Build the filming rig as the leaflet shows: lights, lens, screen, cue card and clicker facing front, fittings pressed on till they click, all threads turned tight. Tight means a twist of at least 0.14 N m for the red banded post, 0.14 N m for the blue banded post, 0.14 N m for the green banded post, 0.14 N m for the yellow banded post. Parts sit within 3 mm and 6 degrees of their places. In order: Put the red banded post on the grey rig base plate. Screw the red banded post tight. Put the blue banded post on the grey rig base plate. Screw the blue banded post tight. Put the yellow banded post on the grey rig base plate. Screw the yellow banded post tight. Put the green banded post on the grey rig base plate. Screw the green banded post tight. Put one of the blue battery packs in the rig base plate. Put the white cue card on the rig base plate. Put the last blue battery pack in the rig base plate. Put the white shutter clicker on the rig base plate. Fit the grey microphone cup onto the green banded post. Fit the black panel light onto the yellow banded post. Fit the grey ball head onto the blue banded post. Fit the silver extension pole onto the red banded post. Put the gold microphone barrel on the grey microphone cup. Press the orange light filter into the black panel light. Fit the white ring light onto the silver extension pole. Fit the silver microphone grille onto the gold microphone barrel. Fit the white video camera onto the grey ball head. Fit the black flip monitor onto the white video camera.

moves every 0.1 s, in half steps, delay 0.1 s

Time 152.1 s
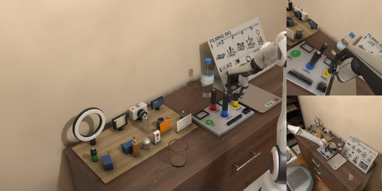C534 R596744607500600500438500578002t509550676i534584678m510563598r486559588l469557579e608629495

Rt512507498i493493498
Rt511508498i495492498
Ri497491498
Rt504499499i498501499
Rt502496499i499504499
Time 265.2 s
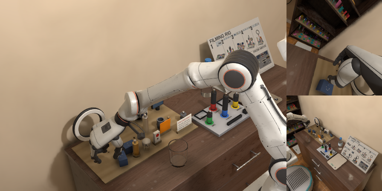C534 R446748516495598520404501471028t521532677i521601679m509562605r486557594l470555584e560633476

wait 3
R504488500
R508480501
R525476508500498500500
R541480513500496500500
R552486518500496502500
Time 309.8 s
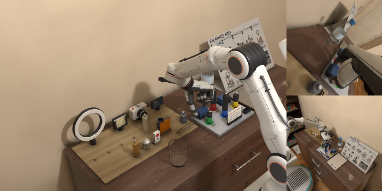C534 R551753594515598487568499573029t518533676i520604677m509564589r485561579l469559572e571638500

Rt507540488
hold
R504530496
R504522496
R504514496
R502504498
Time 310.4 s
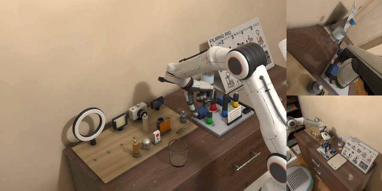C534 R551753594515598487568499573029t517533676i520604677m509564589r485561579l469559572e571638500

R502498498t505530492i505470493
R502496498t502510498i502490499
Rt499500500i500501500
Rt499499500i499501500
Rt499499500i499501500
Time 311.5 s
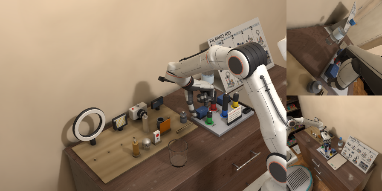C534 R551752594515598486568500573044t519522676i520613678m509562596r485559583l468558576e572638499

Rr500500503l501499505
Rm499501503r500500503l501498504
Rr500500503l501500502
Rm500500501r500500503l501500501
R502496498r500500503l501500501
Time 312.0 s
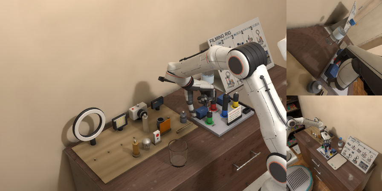C534 R551752594515598486568500573043t521522676i521611678m508562605r486558590l469556584e572638499

R502486498
R500472498t500503500i500498500r500499502
R494454494500496500500t500509500i500492500
R487446487500490500500t500501500i500497500r500500501
R474452476500480500500t501510499i501491499m500500498r500501499l500500499
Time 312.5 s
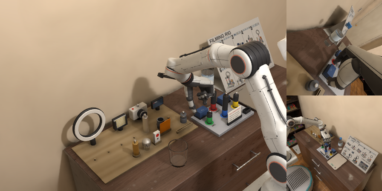C534 R550745593516598487566500575035t521527676i521606678m509562605r486557594l470555585e573636497

R463466467500472500500t500501500i500499500m499500500r500501500l501500500
R459478461502468500500t500504501i500497501m500500501l501500500
R455486459502464500500t499502501i499498501r500500501
R455490459500464500500t501509499i501491499m500500499r500500499l500500499
R457492459500466500500t500502500i500498500m499500500r500499500l499500500
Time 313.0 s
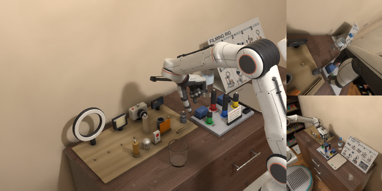C534 R539738585520598493542498591028t521532677i522601678m509562605r486557594l470556585e576629486

R459492461500468500500t500499500m500500501l500500501
R457492461500466502500m500500501r500500501l500500501
R457492459500464502500
R459492459500466502500
R457492459498466502500
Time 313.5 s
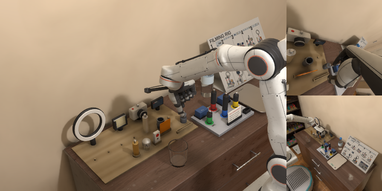C534 R527736575521598500511497599027t521533677i522600678m509562606r486557594l469555585e579625477

R457492459498466502500t500501500i499499500
R459492461500466502500
R459492461500466502500
R457492459500464502500
R457492461500464500500
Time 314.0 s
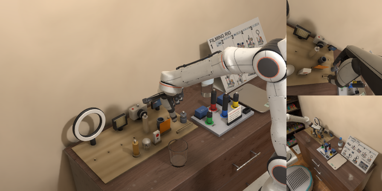C534 R514735565520598507478497598026t521534677i521600678m509561605r486557594l469555585e583623470

R457492461500466502500
R459494459498466502500
R459500461498466502500
R459506463500466502500
R468522470500472502500
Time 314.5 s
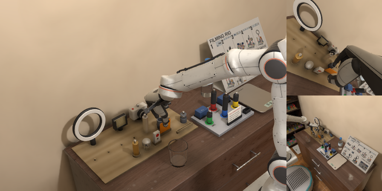C534 R502734554517598514447497585026t521534677i521600678m509561605r486557594l469555585e586622466

R478532478498480502500
R489534489498490502500
R498528496
R502516500
hold
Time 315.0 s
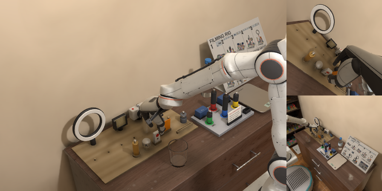C534 R497742550515598516437497578026t521534677i521600678m509561605r486557594l469555585e584622467

hold
hold
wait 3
R502504500t500505500i500494500
R502510500
R502520500498500500500i500493500
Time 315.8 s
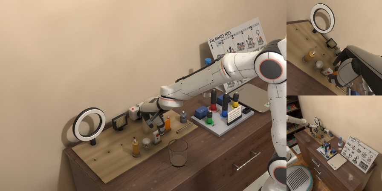C534 R497743551514598516437496578022t521536677i521598678m509561605r486557594l469555585e583622468

R502524500t500504500i500494500
R502522500
R504516500t500504499i500494498r500500499l501500499
R502508500t501513497i502486496m500500496r500500496l501501497
Rt500501500i500501500m500501500r499500500l501500500
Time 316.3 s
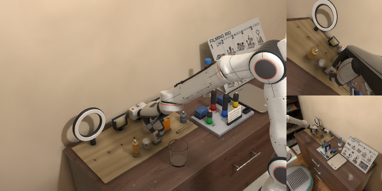C534 R497748551514598515437497578011t522542676i522588677m509561605r486557593l470556585e581623470

Rm500500501r500500501l500500501
Rt499496502i499504502
Rt500502501i500497501
Rt500505500i500495500
Rt500506500i500494500
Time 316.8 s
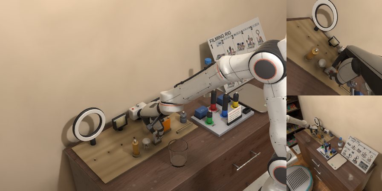C534 R497748551514598515437497578008t522545677i522587679m509562605r486557594l470556585e580624470

Rt499505500i500494500
Rt500504500i501494500
Rt500501499i500498499
Rt502519493i503481492m500500498r500500498l501500498
Rt504537484i507464482m500499495r500500496l501500496
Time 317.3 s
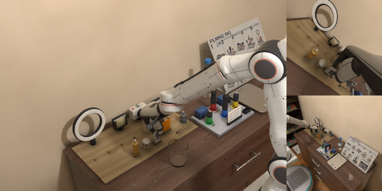C534 R497748551514598515437497578001t521549677i523581678m509562605r486557594l470556585e580623470

Rt507549476i510454474r500500496
Rt506548476m500500495r500500496l501501496
Rm500500495r500500496l501501496
Rr500501496
Ri510454474m500500496r500501496l500501497
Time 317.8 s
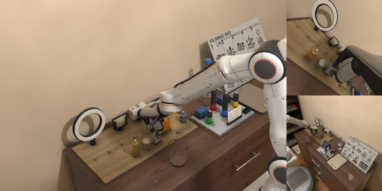C534 R497748551514598515437497578000t521552676i523580678m509561598r486557587l470557578e580624470

Rm500500496r500501496l500501497
R504496500
R504486500m500500496r499501497l500501497
R504472500
R512456503m500501497r499502498l500501498
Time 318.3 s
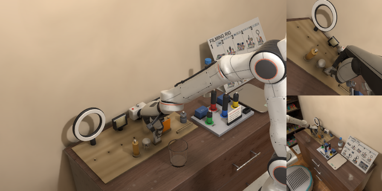C534 R497747551514598515437497578000t521552676i523580678m509562592r486558582l470558574e581623470

R527446506
R553446516t507546477m500502498r500502498
R580452524
R597462530
R601470530
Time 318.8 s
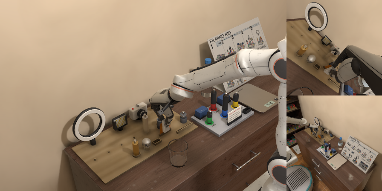C534 R511734555514598515437497578000t521552676i523580678m509564590r486560580l469559572e592620463

R603476530
R605478530
R603480530
R603480532
R605480532
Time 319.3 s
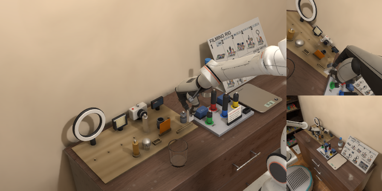C534 R538728563513598515437496578000t521552676i523580678m509564589r486560579l469559572e604619453

R603482530
R605482532
R603484532
R603486534
R603486536
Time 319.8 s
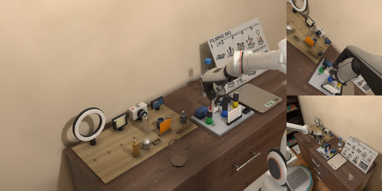C534 R566723571513598515437496578000t521552676i523580678m509564589r486560579l469559572e605620446

R602490540
R600498544
R594508553
R587518559
R577536562
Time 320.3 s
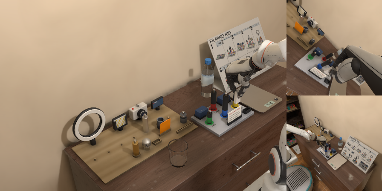C534 R593722583513598515437496578000t521552676i523580678m509564589r486560579l469559572e602619454

R569550559502500498500
R547560540
R530562524
R513550509
R502532502
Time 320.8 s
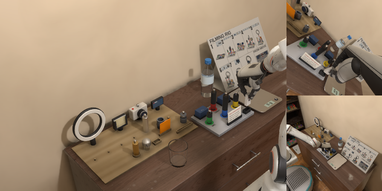C534 R607737594513598515437497578000t521552676i523580678m509564589r486560579l469559572e606621473

R498514498
hold
hold
hold
hold
R498498498
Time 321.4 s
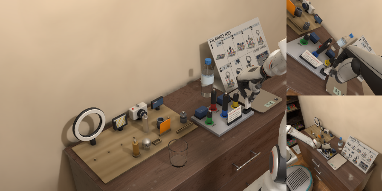C534 R607740594514598516437496578000t521552676i523580678m509564589r486560579l469559572e606622476

R496498498
hold
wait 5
R500500498
R500502498500502500500
R500502498
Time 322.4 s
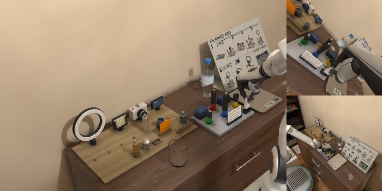C534 R607740594514598516437496578000t521552676i523580678m509564589r486560579l469559572e606622476

R500502498500504502500
R500504498
R500506498500504502500
R500506498
R500508498
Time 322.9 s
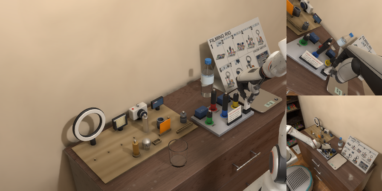C534 R607741594513598515440496580000t521552676i523580678m509564589r486560579l469559572e606622476

R500510498
R500510498
R500510500
R500508500
R500508498
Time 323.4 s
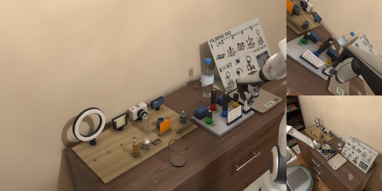C534 R607744594513598515440496580000t521552676i523580678m509564589r486560579l469559572e606623478

R500508498t508546477r499501500
R500508498
R500506500
R500504500
R500502498
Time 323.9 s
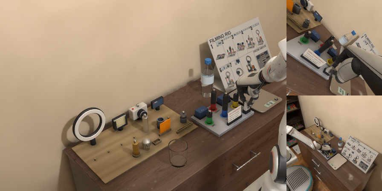C534 R607746594513598515440496580000t522552676i523580678m509564589r485561580l469559572e607623479

R500498498
hold
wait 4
Rt504527490i505473489
Rt500503499i500497499
Rt500499500i499501500
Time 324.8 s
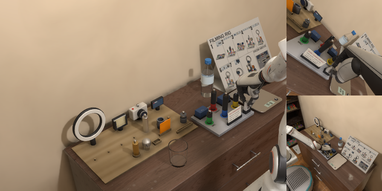C534 R607746594513598515440496580000t522552676i524580678m509564589r485561580l469559572e607623479

R500500498t500499500i499501500
Rt500499500i500501500
Rt500498499i500502499
Rt500492500i499508499m500500503r500498503l500499502
Rt500486500i498515499m500498509r500499505l500499505
Rt500490501i499511501m500499506r501496507l500498504
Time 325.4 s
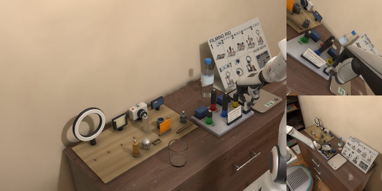C534 R607746594513598515440496580006t521547676i523585677m509564590r485560580l469559573e607623479

Rt500496501i499505501m500497507r500498508l501498507
Rm500498506r500499507l501498506
Rr500501505l500501504
Rr500500503l501500502
Rm499501503r500500502l501500502
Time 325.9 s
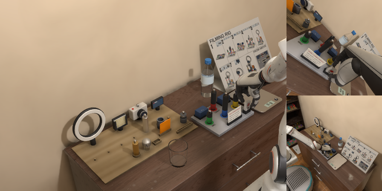C534 R607746594513598515440496580019t521538677i521596678m509560602r486557592l469556582e607623479

hold
R500494498r500500501l500499501
R500482498m500501502
R498462498
R492442499500498500500
R474428498498494502500
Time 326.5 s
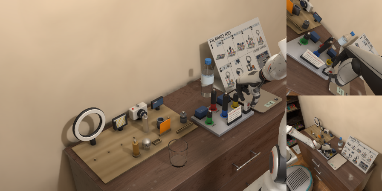C534 R606743594513598515440495580020t521538677i521596678m509561605r486557594l469555584e606622477

R448428496494490504500
R427430494493484507500
R413440491491480507500
R409454485491480507500t500496500i500503500
R402468478489478509500t500493500i500506500
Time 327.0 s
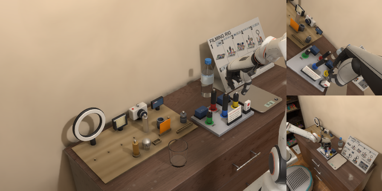C534 R591725593508599512431496573020t521538677i521596678m509561605r486557594l469555584e604621470

R400482474489476509500t500494500
R398498474489476507500
R396510478489476507500
R396518482489476509500
R396522484489474509500
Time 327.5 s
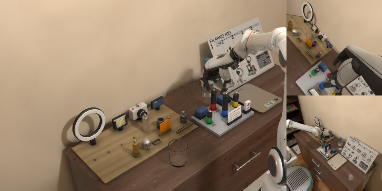C534 R564721587501600503418499557029t521531677i521602678m509562606r486557594l469555584e601621474

R397524486489476507500
R393526486489476507500
R397526486491476507500
R397526486491476507500
R397526486488476505500
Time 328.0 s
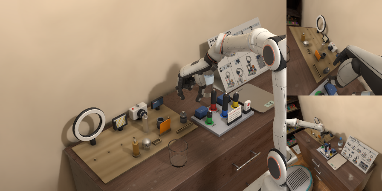C534 R535727583497600492407500536029t521531677i521602678m509562606r486557594l469555584e594626487

R397532486488476505500
R401538486490476505500
R413546487490480505500
R437552491492486503500
R463550495496492502500
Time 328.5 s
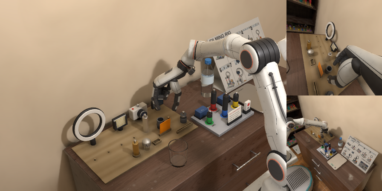C534 R508737579499598481401502515029t521531677i521602678m509562606r486557594l469555584e581637503

R484540497
R498524498
hold
hold
hold
